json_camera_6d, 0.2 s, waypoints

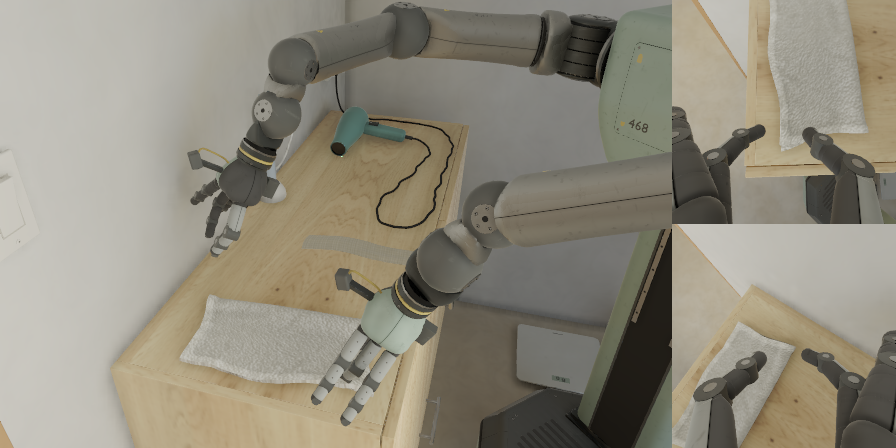R -203 23 911, -48 83 30, -35 -49 80, 39, tips 0 -29 145, 23 103 129, 0 28 147, -23 101 131. L 27 190 785, -46 64 62, 36 -51 78, 42, tips 0 31 145, 23 -103 129, 0 -29 147, -23 -103 129. Camera 655, 0 -85 -53
{"right": {"position": [-0.203, 0.023, 0.911], "rotation": [-0.805, -0.275, -0.526, -0.354, -0.489, 0.797], "gripper": 0.039, "thumb": [0.000, -0.029, 0.145], "index": [0.023, 0.103, 0.129], "middle": [0.000, 0.028, 0.147], "ring": [-0.023, 0.101, 0.131]}, "left": {"position": [0.027, 0.190, 0.785], "rotation": [-0.814, -0.581, -0.003, 0.360, -0.509, 0.782], "gripper": 0.042, "thumb": [0.000, 0.031, 0.145], "index": [0.023, -0.103, 0.129], "middle": [0.000, -0.029, 0.147], "ring": [-0.023, -0.103, 0.129]}}

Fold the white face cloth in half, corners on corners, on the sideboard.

{"right": {"position": [-0.202, 0.022, 0.911], "rotation": [-0.805, -0.276, -0.526, -0.353, -0.489, 0.797], "gripper": 0.040, "thumb": [0.000, -0.030, 0.145], "index": [0.023, 0.103, 0.129], "middle": [0.000, 0.029, 0.147], "ring": [-0.023, 0.103, 0.129]}, "left": {"position": [0.044, 0.153, 0.765], "rotation": [-0.839, -0.540, -0.074, 0.267, -0.525, 0.808], "gripper": 0.043, "thumb": [0.000, 0.031, 0.145], "index": [0.023, -0.103, 0.129], "middle": [0.000, -0.030, 0.147], "ring": [-0.023, -0.103, 0.129]}}
